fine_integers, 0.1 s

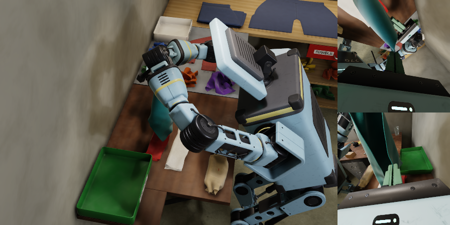R 552 -25 255, -16 95 -26, 99 17 3, 2. L 507 36 411, -5 -68 -73, 54 -64 55, 2. Base. Camera 260 1348 1387, 13 -74 -67, -98 -20 3
55243,-2475,25516,-12438,-15058,-9872,186,50732,3636,41137,23307,6613,-3301,187,0,0,0

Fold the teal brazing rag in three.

55551,-2996,26092,-13035,-15541,-9816,0,51349,4305,41088,24169,5133,-1990,0,-4,1,0
